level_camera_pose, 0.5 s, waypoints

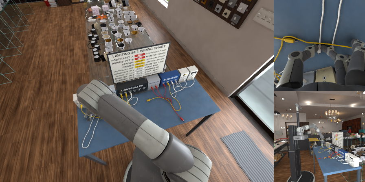R -315 947 436, 4 100 3, -98 3 18, 5, tips 0 -15 175, 30 107 170, 0 14 177, -30 107 170. Base. Head 5 54. Camera 970, 0 81 59, 100 0 0
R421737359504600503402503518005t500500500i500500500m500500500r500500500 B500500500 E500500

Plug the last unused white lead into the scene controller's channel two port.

R428729353504600503401503514000t500521489i500489506m500467482r500491505
